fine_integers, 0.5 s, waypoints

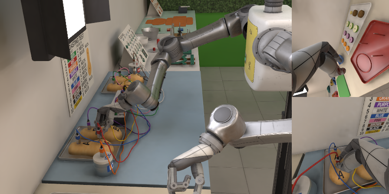R 727 157 95, 28 50 -82, 87 -50 -1, 1, tips 17 39 134, 18 63 135, 7 48 68, -11 47 60. L 370 673 201, 0 67 -74, -100 0 0, 12, tips 15 -30 134, 16 -71 135, 7 -47 80, -11 -44 72. Base. Camera 355 1358 801, 13 -90 -41, -99 -12 -5
72698,15729,9456,-23705,-13639,-7436,55,1665,3878,13369,1847,6267,13532,723,4838,6780,-1089,4684,6032,36972,67257,20112,-17941,17937,6814,1235,1521,-3040,13449,1625,-7113,13531,686,-4677,8002,-1067,-4370,7177,0,0,0

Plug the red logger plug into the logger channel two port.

72666,15651,9043,-23715,-13628,-7421,26,2564,5973,12571,2092,4211,12642,718,4758,6827,-1161,4626,6012,36979,67259,20103,-17943,17938,6813,1262,1537,-3031,13451,1575,-7111,13518,677,-4690,8026,-1067,-4364,7116,-5,-7,-2
